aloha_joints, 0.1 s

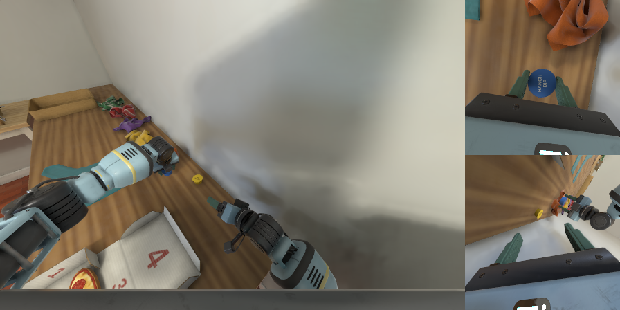R joints 20 12 -44 118 6 -52 63, 419 41 139, 68 59 -44, -15 69 70, 85. L joints 75 30 -74 62 46 -74 -107, 637 318 83, 33 25 -91, 61 -79 1, 50. Torso joints 504. Base. Head 0 41. Camera 115 0 637, 75 0 -66, 0 -100 0
[1.312, 0.530, -1.285, 1.089, 0.801, -1.284, -1.865, 0.46, 0.348, 0.213, -0.775, 2.063, 0.098, -0.910, 1.092, 0.77, 0.504, 0.000, 0.000, 0.000, -0.001, 0.720]

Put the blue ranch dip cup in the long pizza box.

[1.316, 0.651, -1.252, 1.301, 0.833, -1.414, -1.761, 0.44, 0.347, 0.212, -0.775, 2.062, 0.097, -0.910, 1.092, 0.77, 0.505, 0.000, 0.000, 0.000, -0.002, 0.722]
